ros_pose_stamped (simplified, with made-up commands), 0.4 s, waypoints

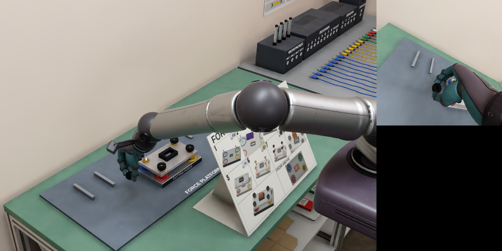R 643 260 102, -1 1 -100, 96 -29 -1, 20, tips 15 27 124, 24 62 126, 6 62 125, -10 42 56, -22 42 51. Base. Camera -165 1018 951, 53 -66 -53, -78 -62 1
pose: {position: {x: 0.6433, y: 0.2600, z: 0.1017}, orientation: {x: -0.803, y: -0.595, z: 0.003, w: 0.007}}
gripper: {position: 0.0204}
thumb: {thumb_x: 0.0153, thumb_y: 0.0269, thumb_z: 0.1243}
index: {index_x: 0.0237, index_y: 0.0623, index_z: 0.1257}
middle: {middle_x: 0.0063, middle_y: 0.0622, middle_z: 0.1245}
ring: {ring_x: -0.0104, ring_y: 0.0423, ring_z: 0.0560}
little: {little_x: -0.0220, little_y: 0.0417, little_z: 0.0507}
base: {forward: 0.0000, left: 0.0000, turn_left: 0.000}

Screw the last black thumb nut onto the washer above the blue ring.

pose: {position: {x: 0.6692, y: 0.1982, z: 0.0988}, orientation: {x: -0.656, y: -0.755, z: 0.004, w: 0.007}}
gripper: {position: 0.0056}
thumb: {thumb_x: 0.0175, thumb_y: 0.0417, thumb_z: 0.1204}
index: {index_x: 0.0221, index_y: 0.0534, index_z: 0.1227}
middle: {middle_x: 0.0063, middle_y: 0.0567, middle_z: 0.1221}
ring: {ring_x: -0.0107, ring_y: 0.0422, ring_z: 0.0560}
little: {little_x: -0.0216, little_y: 0.0417, little_z: 0.0506}
base: {forward: 0.0001, left: -0.0001, turn_left: 0.000}
